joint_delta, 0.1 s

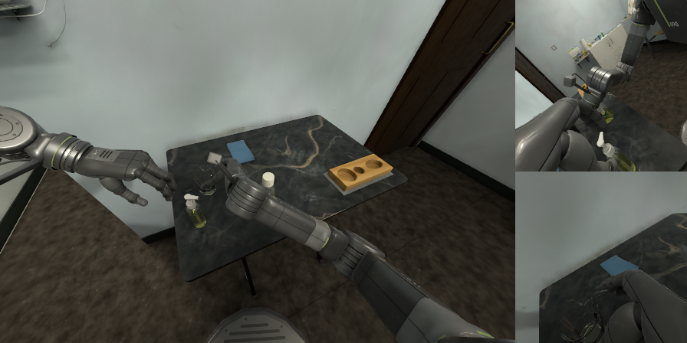R joints 53 8 -58 108 0 -76 113, 546 113 108, 36 74 -57, 90 -44 0, 96, tips 15 -12 123, 21 104 125, 4 106 126, -13 107 121, -28 103 103. L joints 128 75 -112 114 144 -60 -57, 394 210 197, -4 -29 -96, -10 95 -28, 48, tips 15 -15 124, 24 -78 125, 6 -78 126, -10 -40 66, -21 -39 59. Torso joints 179. Base. Head -3 37. Camera 164 -3 511, 69 -4 -72, -5 -100 1

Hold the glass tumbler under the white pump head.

R497469483429476547508500t500500501i500502500m500500500r500499500l500501499 L500500500500500500500499t500500500m500500500r500500500l500500500 B500500500
